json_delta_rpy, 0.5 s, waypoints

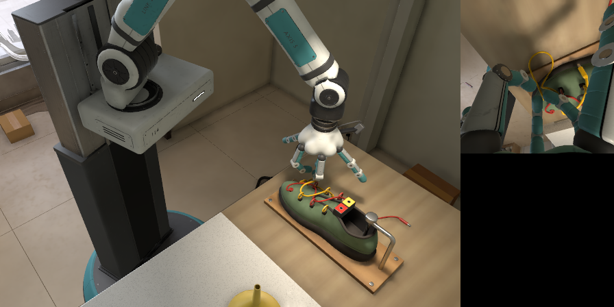R 528 132 86, 1 0 -100, -12 -99 0, 17, tips 0 -16 133, 113 -37 129, 10 14 133, -9 13 133, -113 -37 129. Base. Camera 730 -590 825, -39 61 -69, 84 54 0

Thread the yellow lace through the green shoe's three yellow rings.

{"arm": {"position": {"x": 11.6, "y": 1.7, "z": 20.2}, "rotation": {"roll": -1.1, "pitch": 3.0, "yaw": 12.4}, "grip": 0.10, "thumb": {"thumb_x": 0.0, "thumb_y": -0.3, "thumb_z": 0.0}, "index": {"index_x": 0.0, "index_y": -0.1, "index_z": 0.0}, "middle": {"middle_x": -0.9, "middle_y": -0.9, "middle_z": 0.3}, "ring": {"ring_x": -0.5, "ring_y": 0.2, "ring_z": 0.0}, "little": {"little_x": 0.7, "little_y": 0.0, "little_z": 0.6}}, "base": {"forward": 0.2, "left": 0.0, "turn_left": 0.0}}
